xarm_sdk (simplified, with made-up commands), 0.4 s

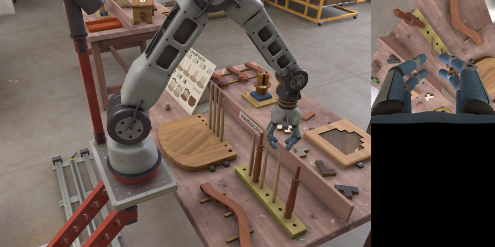R 665 -131 290, 1 -3 -100, -78 62 -3, 25, tips 19 -20 147, 18 20 147, -18 20 146, -18 -19 146. Base. Camera -4 -823 1012, 34 75 -57, 91 -42 -2
arm.set_servo_cartesian([664.5, -130.5, 290.4, -178.6, -0.9, -128.4])
arm.set_gripper_position(166)
arm.move_thumb(18.8, -20.2, 146.6)
arm.move_index(18.4, 20.4, 146.8)
arm.move_middle(-18.4, 19.6, 146.3)
arm.move_ring(-18.4, -19.4, 146.1)
base.move(0.0, 0.0, 0.0)

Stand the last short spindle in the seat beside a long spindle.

arm.set_servo_cartesian([663.2, -134.2, 233.9, -178.2, -1.2, -127.9])
arm.set_gripper_position(168)
arm.move_index(18.4, 20.2, 146.9)
arm.move_middle(-18.4, 19.7, 146.2)
arm.move_ring(-18.4, -19.5, 146.0)
base.move(0.0, -0.1, 0.0)
